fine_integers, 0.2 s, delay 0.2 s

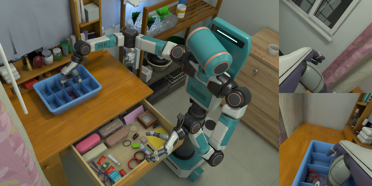R 595 -515 894, 12 39 -91, 96 -29 0, 44, tips 17 6 121, 15 93 120, 6 37 86, -9 31 78, -19 32 70. L 561 90 996, 70 -67 -26, -68 -73 4, 93, tips 15 10 122, 21 -103 119, 4 -105 123, -13 -106 119, -28 -102 98. Camera 1036 445 1994, -48 -46 -75, -75 66 8
59451,-51453,89358,-22931,-16982,-4852,4380,1738,608,12082,1480,9311,12029,613,3666,8644,-856,3135,7819,-1859,3201,7037,56101,8950,99591,20304,-7660,15390,9310,1498,968,12203,2127,-10340,11906,399,-10492,12290,-1256,-10561,11937,-2837,-10150,9842

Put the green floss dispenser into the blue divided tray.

59468,-51403,89363,-22931,-16984,-4851,6478,1482,-1007,12202,1580,10311,11829,594,3596,8605,-830,3176,7766,-1810,3259,7036,56065,9003,99591,20299,-7656,15394,9310,1497,967,12203,2127,-10339,11906,399,-10490,12291,-1257,-10562,11936,-2838,-10149,9843
